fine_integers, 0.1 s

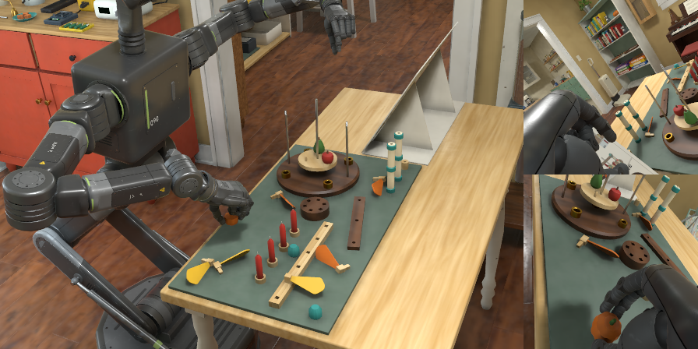R 372 -165 71, -13 17 -98, 58 81 7, 28, tips 15 25 124, 24 67 125, 6 68 126, -10 41 57, -22 42 51. L 401 451 261, 25 -46 -85, -55 66 -51, 15, tips 15 -26 124, 16 -68 125, 6 -44 74, -10 -40 66, -21 -39 60. Base. Camera 1084 -1247 955, -42 74 -52, 89 45 -8
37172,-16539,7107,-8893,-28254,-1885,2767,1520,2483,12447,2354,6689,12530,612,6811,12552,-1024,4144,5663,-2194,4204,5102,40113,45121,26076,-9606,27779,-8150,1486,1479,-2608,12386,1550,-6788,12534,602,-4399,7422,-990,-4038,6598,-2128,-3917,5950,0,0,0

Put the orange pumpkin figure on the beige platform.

38015,-12227,8046,-11075,-27768,-1743,1253,1620,3883,12047,2332,6101,12339,608,6013,12253,-1024,4344,5564,-2151,4165,5135,40138,45190,26017,-9611,27783,-8159,1445,1492,-2598,12386,1536,-6795,12531,595,-4400,7432,-992,-4039,6601,-2060,-3917,5911,2,-5,0
